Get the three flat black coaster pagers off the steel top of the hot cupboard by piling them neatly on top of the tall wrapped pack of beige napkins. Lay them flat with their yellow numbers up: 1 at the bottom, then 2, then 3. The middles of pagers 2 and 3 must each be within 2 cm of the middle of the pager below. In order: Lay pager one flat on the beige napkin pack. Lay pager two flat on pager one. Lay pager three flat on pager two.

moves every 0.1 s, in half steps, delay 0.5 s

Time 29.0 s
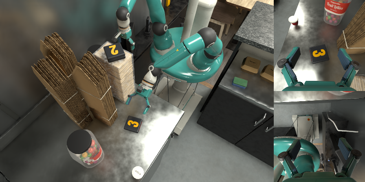C557 R477713478500600500420500559096e511635538 L490724366457560432415499553096e574653422

L499512499500494500500
hold
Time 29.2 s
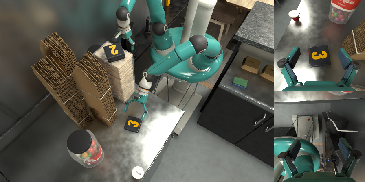C557 R476713478500600500420500559096e511635538 L487735362464559428410500544096e566661420

L501498501
hold
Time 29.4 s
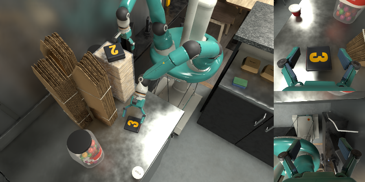C557 R476713478500600500420500559096e511635538 L485744359471559425407500536096e559670418

L501500501
L501516501
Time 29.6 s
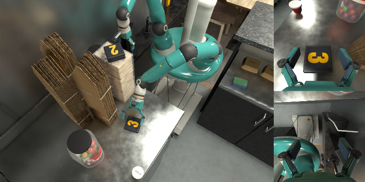C557 R476713478500600500420500559096e511635538 L484746359473559424406500533096e558671418

L503534500
L503538497
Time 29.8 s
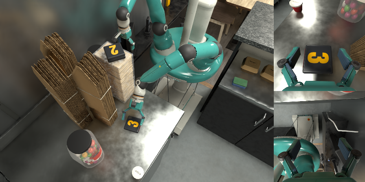C557 R476713478500600500420500559096e511635538 L484747359474559424405500532096e557672418

L501532499
L500522500
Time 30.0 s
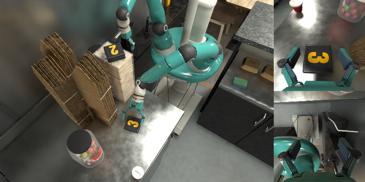C557 R476713478500600500420500559096e511635538 L484747359474559424405500533096e557672418

L501512501
L501504501
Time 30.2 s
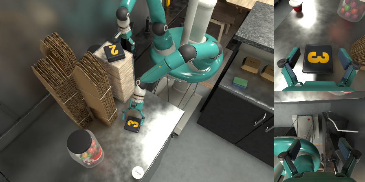C557 R477713478500600500420500559096e511635538 L485750359474559424405500533096e556674418

hold
hold
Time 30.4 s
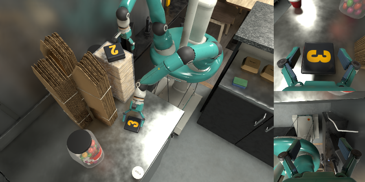C557 R476713478500600500420500559096e511635538 L485753358474559424405500533096e556675417

L499498501500500500483
hold
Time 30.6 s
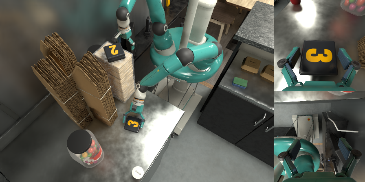C557 R476713478500600500420500559096e511635538 L485756358474559424405500533096e555677417

L501496501
L501496501
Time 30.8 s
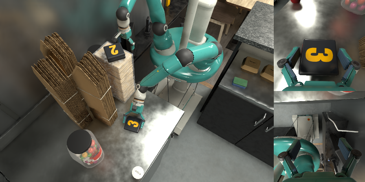C557 R476713478500600500420500559096e511635538 L485757358474559424405500533096e555678416

hold
hold
L500494500
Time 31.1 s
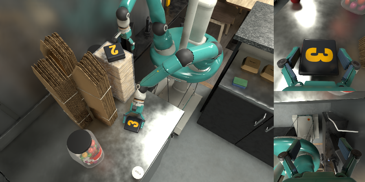C557 R476713478500600500420500559096e511635538 L485757358474559424405500533096e554678416

L501474501
L503448503500504500500
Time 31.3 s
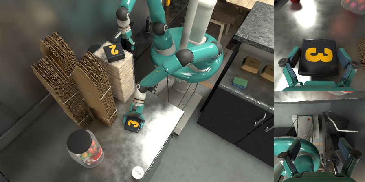C557 R476713478500600500420500559096e511635538 L485757358474559424405500533090e555678416

L510422513500512500500
L518402521500518500500
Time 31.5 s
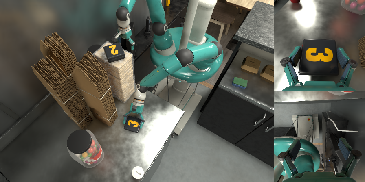C557 R476713478500600500420500559096e511635538 L485757358474559424405500533089e554678416

L525396528500522500500
L527398533500522500500
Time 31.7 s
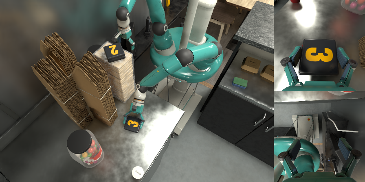C557 R476713478500600500420500559096e511635538 L485757358474559424405500533089e555678416

L525400537500522500500
L525402540501522499500
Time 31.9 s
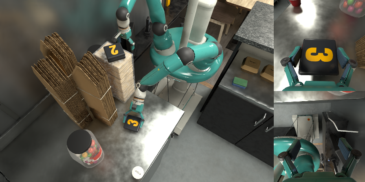C557 R476713478500600500420500559096e511635538 L485752359473559424406500534089e556674417

L528402543501522499500
L528402543500522500500
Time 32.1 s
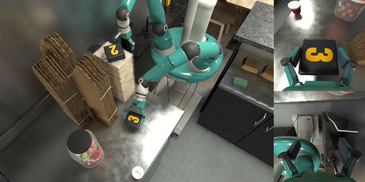C557 R476713478500600500420500559096e511635538 L487742361467559426408500540089e562665418

L525402545500522500500
L525404548500520500500
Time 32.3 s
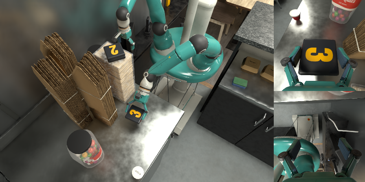C557 R477713478500600500420500559096e511635538 L490731364461558429412500548089e570656421

L522404551500520500500
L521406552501520499500
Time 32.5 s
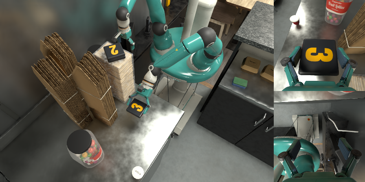C557 R476713478500600500420500559096e511635538 L492720369455559432417500555089e578649424

L520406554501520499500
L517406557500520500500
